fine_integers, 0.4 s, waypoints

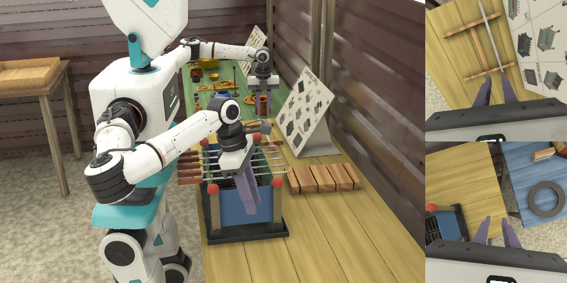R 405 -340 274, 24 0 -97, -20 -98 -5, 34. L 410 557 153, 0 -1 -100, 100 3 0, 27. Base. Camera 461 -1336 920, -13 90 -43, 99 12 -6
40501,-33998,27444,-30764,3266,-3780,3373,40978,55710,15257,21770,22541,-143,2708,0,0,0

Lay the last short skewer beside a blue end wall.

40491,-34018,27389,-30771,3270,-3764,3373,42131,62031,7077,19648,24480,117,2708,-1,-1,-1
